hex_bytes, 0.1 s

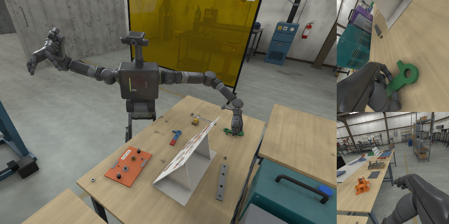R -598 351 858, 44 68 -59, -71 -13 -69, 96, tips 15 -12 123, 21 106 124, 4 106 125, -13 107 122, -28 104 102. L 533 820 982, 24 96 -10, 39 0 92, 13, tips 18 -27 107, 20 -65 107, 6 -44 69, -10 -40 61, -21 -40 56. Base. Camera 818, 3 56 83, 100 -6 0

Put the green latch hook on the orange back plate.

8067FE8048008008000008008008008008008008008008008008008008008008007F57FF7DC800800800FFF800800800800800800800800800800800800800800800800800800
